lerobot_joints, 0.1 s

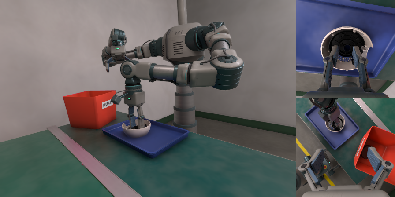R joints 80 38 -66 125 -105 77 24, 439 -17 260, 28 49 -83, 87 -50 0, 96. L joints 58 37 -65 103 -117 98 72, 471 164 44, -1 1 -100, 24 -97 -1, 34. Torso joints 320. Camera 768 681 264, -56 -80 -19, -81 58 -6
{"right_j1.pos": 79.9, "right_j2.pos": 37.8, "right_j3.pos": -66.2, "right_j4.pos": 125.0, "right_j5.pos": -104.5, "right_j6.pos": 77.1, "right_j7.pos": 24.0, "right_grip.pos": 100, "left_j1.pos": 58.1, "left_j2.pos": 36.8, "left_j3.pos": -65.3, "left_j4.pos": 102.7, "left_j5.pos": -117.0, "left_j6.pos": 97.7, "left_j7.pos": 72.1, "left_grip.pos": 36, "t1.pos": 320.4}

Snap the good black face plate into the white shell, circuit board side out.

{"right_j1.pos": 79.9, "right_j2.pos": 37.8, "right_j3.pos": -66.3, "right_j4.pos": 125.0, "right_j5.pos": -104.6, "right_j6.pos": 77.1, "right_j7.pos": 24.0, "right_grip.pos": 100, "left_j1.pos": 58.4, "left_j2.pos": 36.3, "left_j3.pos": -65.2, "left_j4.pos": 102.8, "left_j5.pos": -116.8, "left_j6.pos": 98.3, "left_j7.pos": 72.6, "left_grip.pos": 36, "t1.pos": 320.4}
